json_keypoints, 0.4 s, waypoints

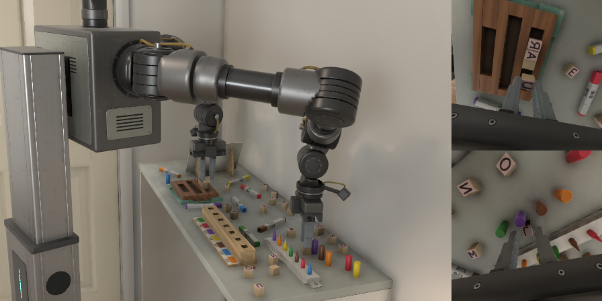R 411 -417 39, 0 0 -100, -59 -81 0, 26. L 462 78 67, 0 0 -100, 95 -31 0, 19. Base. Camera -524 -1244 597, 60 75 -26, 78 -62 3
{"right": {"points": [411.1, -417.2, 158.8, 424.6, -398.2, 38.9, 397.6, -435.3, 38.8]}, "left": {"points": [462.2, 78.0, 186.9, 480.8, 72.2, 66.9, 443.9, 84.3, 66.9]}, "base": [0.0, 0.0, 0.000]}

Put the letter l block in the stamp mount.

{"right": {"points": [413.2, -418.3, 154.5, 426.9, -400.4, 34.4, 400.0, -437.5, 34.6]}, "left": {"points": [461.8, 81.2, 175.2, 475.2, 75.9, 55.3, 448.9, 84.9, 55.1]}, "base": [0.1, 0.0, 0.000]}
